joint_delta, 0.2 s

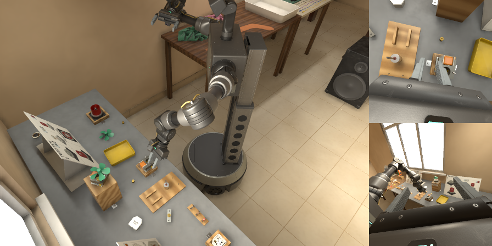R joints 89 36 -36 138 -53 -8 -61, 395 -21 570, 26 96 -7, 96 -25 14, 110. L joints -46 116 10 122 -45 -32 -6, 429 557 112, 36 32 -88, 66 -75 0, 30. Torso joints 747. Base. Camera 260 1286 1216, 1 -68 -73, -100 -2 1

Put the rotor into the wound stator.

R496503501499501502496500 L654400394524472460397498 B500500500
